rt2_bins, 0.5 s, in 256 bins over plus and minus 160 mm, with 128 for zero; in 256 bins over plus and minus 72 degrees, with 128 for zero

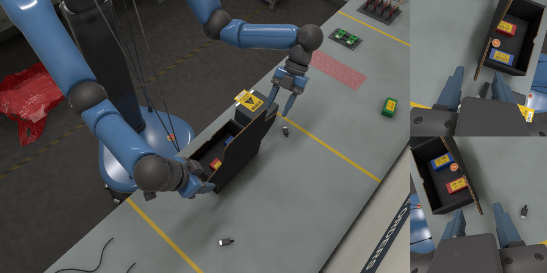R 670 -96 1006, 5 56 -82, 100 -10 0, 46. L 627 236 999, 16 -53 -83, -96 -30 0, 46. Base. Camera 949 -319 1774, -42 34 -84, 64 77 0

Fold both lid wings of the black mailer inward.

0 130 131 123 128 128 135 130 128 128 128 128 128 128 131 128 128 128
